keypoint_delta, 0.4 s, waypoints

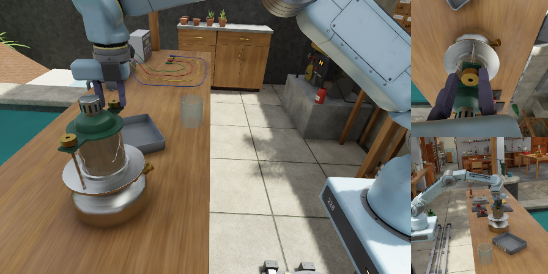R -180 225 478, 0 100 0, 98 0 18, 33. Base. Camera 460, 3 55 84, 100 -5 0

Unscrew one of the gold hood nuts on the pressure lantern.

R504500495498500517499500484 B500500500
